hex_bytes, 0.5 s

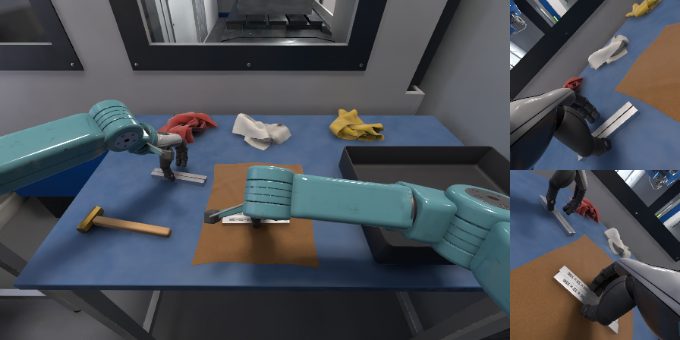R 3 440 324, 0 100 1, -1 -1 100, 26, tips 15 24 124, 21 65 125, 4 66 124. L -204 421 455, 0 100 0, -21 0 -98, 42, tips 15 -18 124, 21 -75 125, 4 -75 125. Base. Head 0 43. Camera 458, 0 68 73, 100 0 0

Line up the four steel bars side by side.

80B80680D7E5800801E148008008008008008008008008008018088B77FE80081D908800800800800800800800800800800800800800800
